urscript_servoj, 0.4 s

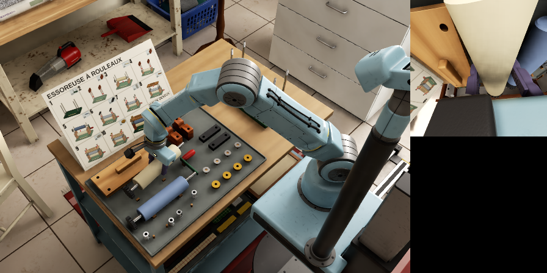R joints -42 43 -12 98 23 43 80, 504 346 68, -1 23 -97, -100 -10 -1, 47. Torso joints 497. Base. Camera -168 756 1168, 45 -43 -78, -69 -72 0
servoj([-0.7361, 0.7543, -0.2112, 1.7105, 0.3946, 0.7547, 1.3974])
rq_move(89)
set_torso([0.497])
set_base([0.000, 0.000, 0.0000])

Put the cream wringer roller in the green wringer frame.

servoj([-0.5719, 0.6112, -0.1718, 1.8124, 0.2252, 0.8698, 1.0742])
rq_move(123)
